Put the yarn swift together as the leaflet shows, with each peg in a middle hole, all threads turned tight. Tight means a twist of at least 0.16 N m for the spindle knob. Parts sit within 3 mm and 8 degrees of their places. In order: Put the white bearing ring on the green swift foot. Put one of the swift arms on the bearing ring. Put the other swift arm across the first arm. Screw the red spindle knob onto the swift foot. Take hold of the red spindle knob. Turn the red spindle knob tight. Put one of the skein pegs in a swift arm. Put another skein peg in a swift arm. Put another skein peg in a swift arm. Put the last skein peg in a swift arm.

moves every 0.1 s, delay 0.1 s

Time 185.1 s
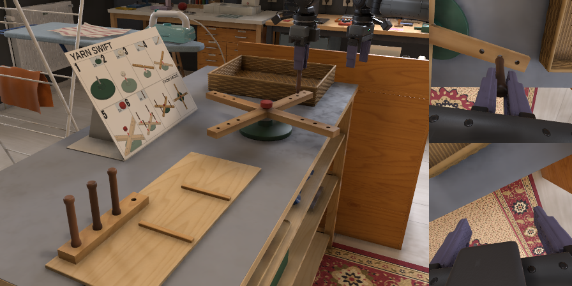C525 R624593613500600500565500576094e651537526 L567587574500600500558500581016e532484519

L500506500
L500507501
L500508501
L500508500
L500508499
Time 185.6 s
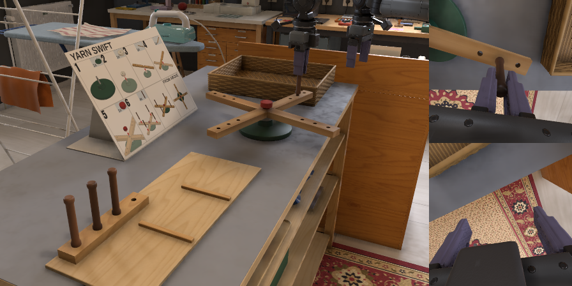C525 R624593613500600500565500576094e651537526 L567591575500600500558500581016e534486519

L500505500
hold
L500500500
hold
L500500500500500500520
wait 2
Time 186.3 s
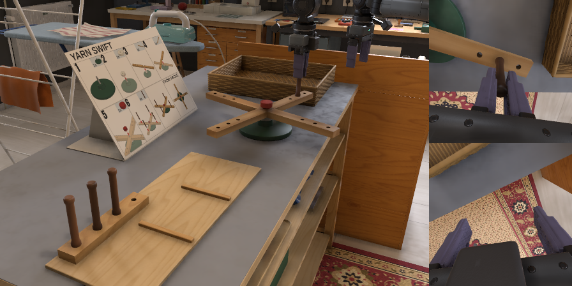C525 R624593613500600500565500576094e651537526 L567593574500600500559500581016e535488519

hold
hold
hold
hold
hold
